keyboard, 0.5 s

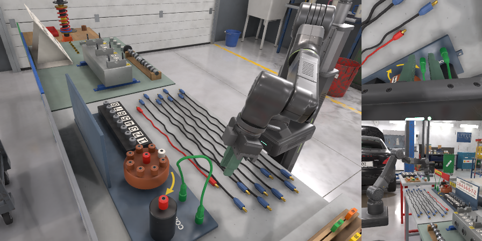R 149 452 455, -23 97 -4, 10 -1 -99, 23. Base. Camera 590, 4 57 82, 100 -6 0

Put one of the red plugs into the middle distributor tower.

> a22 f15 w67 k4 e25 l26
